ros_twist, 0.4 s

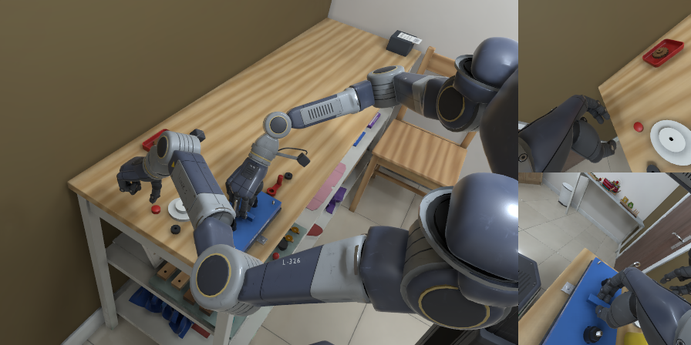R 449 -106 55, 0 5 -100, 12 99 5, 9, tips 15 33 124, 23 56 125, 6 57 125, -10 43 56, -22 41 51. L 663 21 106, 0 0 -100, -100 9 0, 39, tips 15 -20 124, 24 -73 125, 6 -74 125, -10 -40 66, -22 -39 59. Base. Camera 212 556 820, 24 -71 -66, -89 -43 15

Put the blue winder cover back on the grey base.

right_twist: {linear: {x: 0.000, y: 0.000, z: 0.000}, angular: {x: 0.00, y: 0.00, z: 0.00}}
right_gripper: {position: 0.010}
right_thumb: {thumb_x: -0.011, thumb_y: -0.053, thumb_z: 0.018}
right_index: {index_x: 0.004, index_y: 0.038, index_z: 0.014}
right_middle: {middle_x: 0.002, middle_y: 0.023, middle_z: 0.009}
right_ring: {ring_x: 0.000, ring_y: 0.000, ring_z: 0.000}
right_little: {little_x: 0.000, little_y: 0.000, little_z: 0.000}
left_twist: {linear: {x: 0.000, y: 0.000, z: 0.000}, angular: {x: 0.00, y: 0.00, z: 0.00}}
left_gripper: {position: 0.038}
left_thumb: {thumb_x: 0.000, thumb_y: 0.000, thumb_z: 0.000}
left_index: {index_x: 0.000, index_y: 0.000, index_z: 0.000}
left_middle: {middle_x: 0.000, middle_y: 0.000, middle_z: 0.000}
left_ring: {ring_x: 0.000, ring_y: 0.000, ring_z: 0.000}
left_little: {little_x: 0.000, little_y: 0.000, little_z: 0.000}
cmd_vel: {linear: {x: 0.000, y: 0.000}, angular: {z: 0.000}}
